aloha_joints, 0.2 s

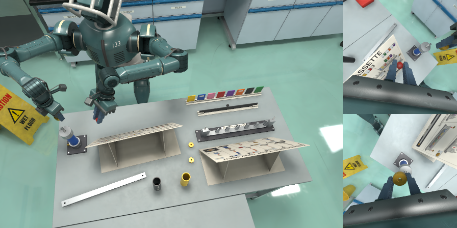R joints 114 30 -92 81 -71 103 -99, 496 -151 276, 0 0 -100, 49 87 0, 35. L joints 120 29 -94 89 -74 72 19, 525 41 324, 37 -35 -86, -69 -73 0, 17. Torso joints 282. Base. Camera 953 335 1170, -48 1 -88, -3 100 3
[2.094, 0.509, -1.635, 1.558, -1.287, 1.258, 0.331, 0.15, 1.990, 0.532, -1.607, 1.411, -1.236, 1.804, -1.720, 0.32, 0.282, 0.000, 0.000, 0.000]

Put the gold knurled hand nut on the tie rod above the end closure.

[2.078, 0.544, -1.635, 1.577, -1.282, 1.257, 0.294, 0.00, 1.952, 0.459, -1.635, 1.224, -1.288, 1.785, -1.848, 0.00, 0.281, 0.000, 0.000, 0.000]
